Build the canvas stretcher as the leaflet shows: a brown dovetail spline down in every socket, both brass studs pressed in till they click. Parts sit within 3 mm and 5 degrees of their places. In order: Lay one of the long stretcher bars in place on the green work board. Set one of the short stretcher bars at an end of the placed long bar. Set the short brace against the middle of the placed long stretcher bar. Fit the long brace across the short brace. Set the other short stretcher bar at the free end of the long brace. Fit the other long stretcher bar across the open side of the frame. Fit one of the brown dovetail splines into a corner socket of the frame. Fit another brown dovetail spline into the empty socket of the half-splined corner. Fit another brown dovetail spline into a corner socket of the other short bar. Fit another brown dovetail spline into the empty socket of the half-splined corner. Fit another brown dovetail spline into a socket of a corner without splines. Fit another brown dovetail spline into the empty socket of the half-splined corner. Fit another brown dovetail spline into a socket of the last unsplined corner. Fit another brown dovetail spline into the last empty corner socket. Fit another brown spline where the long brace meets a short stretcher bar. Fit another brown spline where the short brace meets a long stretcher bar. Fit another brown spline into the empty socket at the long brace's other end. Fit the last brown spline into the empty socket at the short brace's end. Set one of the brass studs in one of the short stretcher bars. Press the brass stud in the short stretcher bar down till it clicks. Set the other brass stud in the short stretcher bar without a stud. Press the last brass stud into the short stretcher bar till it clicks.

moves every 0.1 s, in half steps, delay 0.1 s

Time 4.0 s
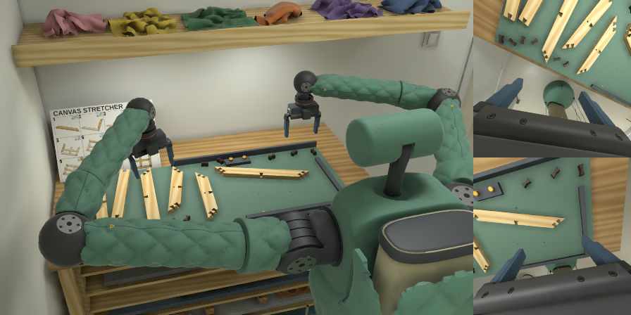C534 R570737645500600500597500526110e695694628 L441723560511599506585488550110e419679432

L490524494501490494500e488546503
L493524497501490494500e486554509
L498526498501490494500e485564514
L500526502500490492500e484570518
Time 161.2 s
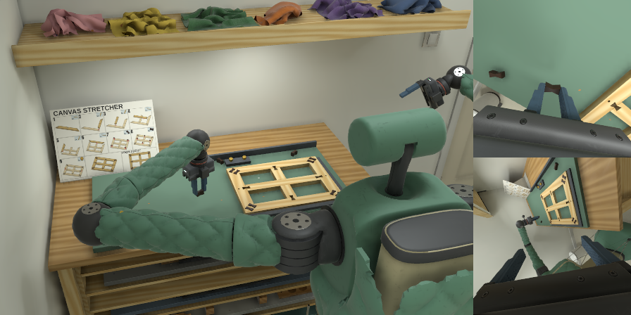C534 R666707644416550481551586503110e785712556 L475772599500600500579500561028e412717487

L595498548500532498500
L593498547502530500500
L593498547502530500500
L593498547500530500500e540508604
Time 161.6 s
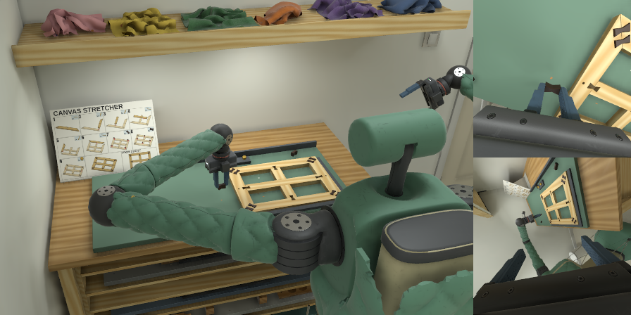C534 R666707644416550481551586503110e785713556 L498772611500600500592500539028e418718513

L591500547500524500500e544504603
Re496500509 L581504541502516500500e543504591
L562514531502510500500
L539514520
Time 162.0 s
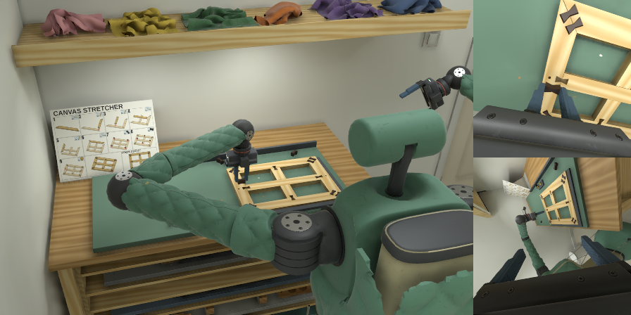C534 R666707644416550481551586503110e785712556 L515774621499600500596501526028e426719530

L516512507
hold
hold
hold
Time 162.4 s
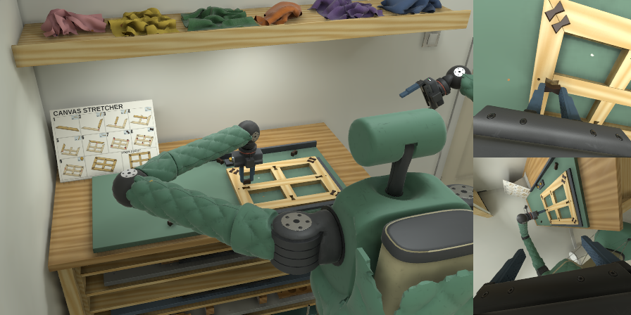C534 R666707644416550481551586503110e785712556 L517776622500600500597500526028e427720532

L500498498
hold
hold
L495498497
